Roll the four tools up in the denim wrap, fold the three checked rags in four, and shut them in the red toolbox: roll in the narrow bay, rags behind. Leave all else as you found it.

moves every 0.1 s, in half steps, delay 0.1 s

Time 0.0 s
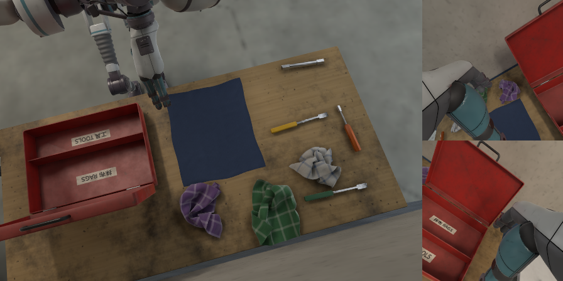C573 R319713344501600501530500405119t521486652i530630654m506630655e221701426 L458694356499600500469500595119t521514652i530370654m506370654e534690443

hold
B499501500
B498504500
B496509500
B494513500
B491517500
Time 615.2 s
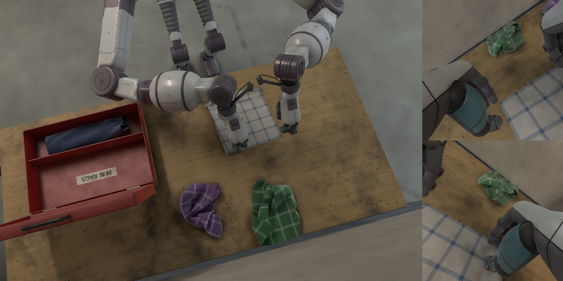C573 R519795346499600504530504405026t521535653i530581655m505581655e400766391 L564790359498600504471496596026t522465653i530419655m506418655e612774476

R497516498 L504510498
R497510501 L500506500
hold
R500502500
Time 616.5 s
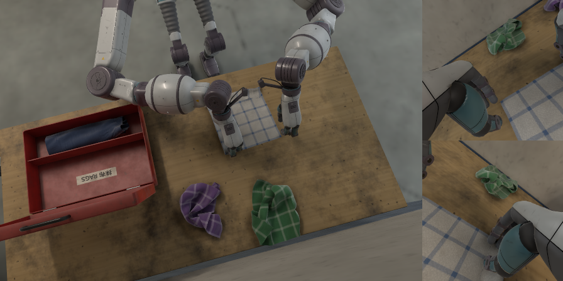C573 R514798344499600503530504405026t521535653i530581655m505581655e394766392 L564792358498600503471496596026t522465653i530419655m506418655e611775476

R459502486 L494502498
R459502486 L494504498
R457500488e464492507 L494504498
R459498489e467490506 L494504498
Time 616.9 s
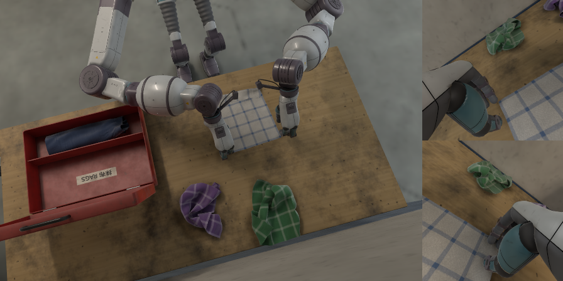C573 R504798340499600504530504405026t521535653i530581655m505581655e385766394 L562793357499600504470496595026t522465653i530419655m506418655e610775474

R459498486499502502500e465492508 L494504498
R460500487e470496508 L492504497
R460498487e470494508 L492506497
R462494488 L489508498
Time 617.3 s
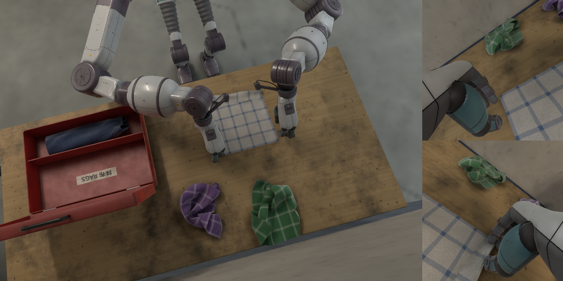C573 R497798338498600503529503404026t521535653i530581655m505581655e380765396 L561794357499600504470496595026t522465653i530419655m506418655e609776474

R463488487 L488510496
R467486487 L483512496
R474486489 L486512495
R481490492 L488512496
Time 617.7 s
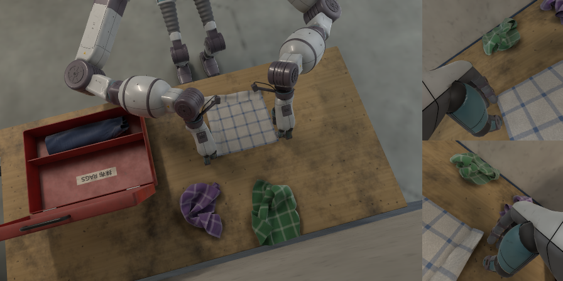C573 R490796335499600503529503404026t521535653i530581655m505581655e375763397 L559795356499600504470496595026t522465653i530419655m506418655e608777473

R488492496
L498504499
hold
hold
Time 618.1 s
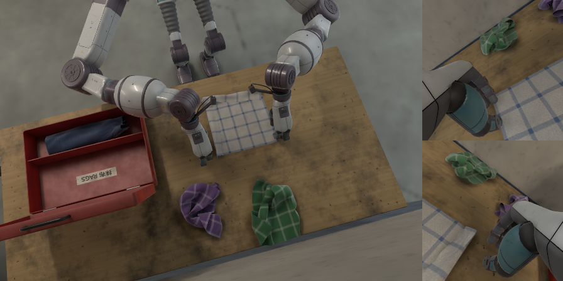C573 R487794334499600503529503404026t521535653i530581655m505581655e372763398 L557797356499600504470496595026t522465653i530419655m506418655e607778472

hold
R504498498498500499500 L498498499
R508496498496500499500 L497498498
R518494498491500496500 L495500494
R527492497486502495500 L494500491498502499500
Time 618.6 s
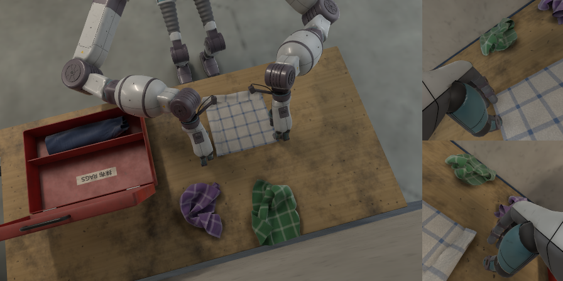C573 R488794334499600501529501404026t521535653i530581655m505581655e373763398 L557797355499600504470496595026t522465653i530419655m506418655e607778472

R535490495482502495500 L494500488
R539488496479502495500 L492498487500504500500
R541490494477502494500e518506495 L492500487
R538494495478502492500e515506496 L491500489500502500500
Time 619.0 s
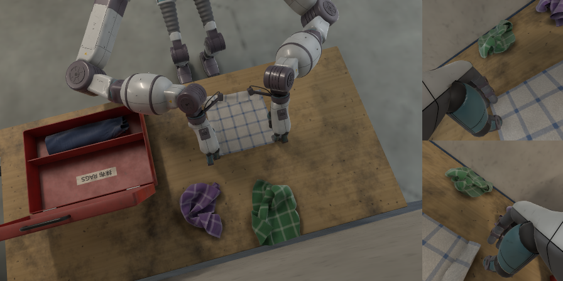C573 R495791333503599488528488405026t521535653i530581655m505581655e376764397 L555797353499600504472496596026t522465653i530419655m506418655e606778470

R536500493478502492500 L492502490498502499500
R534510497480500494500 L493502493e499496497
R529518496482500495500 L495504494
R522522496483500496500 L495506497
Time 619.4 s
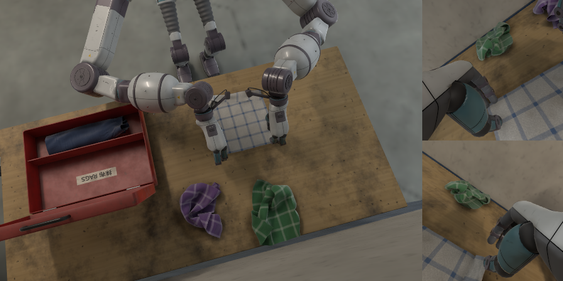C573 R503792331508596474526473407026t521535653i530581655m505581655e379767397 L554797351500600503473497596026t522465653i530419655m506418655e605777468

R514520497489500498500
R508512498494500498500
L500500500
R502502501
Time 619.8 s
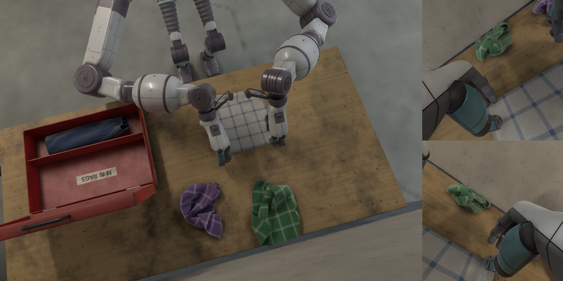C573 R505795330509594468525467409026t521535653i530581655m505581655e381770397 L553798351500600503473497596026t522465653i530419655m506418655e604777468

hold
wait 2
L500502500
L499506502
L499510502
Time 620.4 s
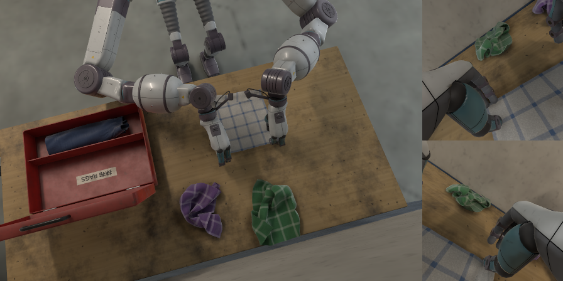C573 R506795330509594468525466409026t521535653i530581655m505581655e381771398 L553798351500600503473497596026t522465653i530419655m506418655e604778468

L500512500501502503500
L500512500
L500510500
L500500500
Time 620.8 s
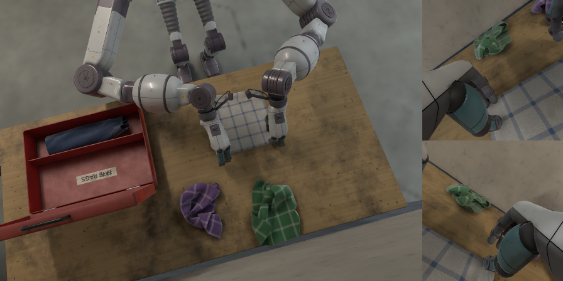C573 R506795330509594468525466409026t521535653i530581655m505581655e381771398 L553800351499600503474497596026t522465653i529419655m506419654e604779469

hold
hold
hold
hold
hold
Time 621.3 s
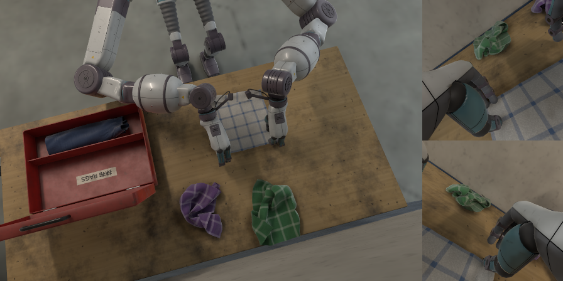C573 R506795330509594468525466409026t521535653i530581655m505581655e381771398 L553800351499600503474497596026t522465653i530419655m506419655e604779469

hold
L500504500i501500500
hold
L500506500
hold
hold
Li500499500m501499500
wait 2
L499506502t500497500i500502500m500502500
Lt500495500i500504500m499504500
L499506504t500495500
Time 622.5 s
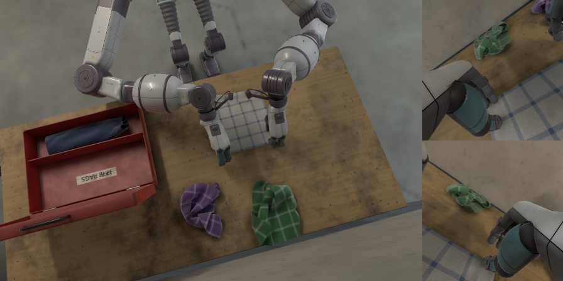C573 R506795330509594468525466409026t521535653i530581655m505581655e381771398 L553800351499600503474497596024t522464653i530420654m506420654e604779469

L499506504t500495500i500504500m500504500
L498506506t500495500i500504500m500504500
L499506504t500495500i500504500m500504500
L499506504t500495500i500505500m500504500
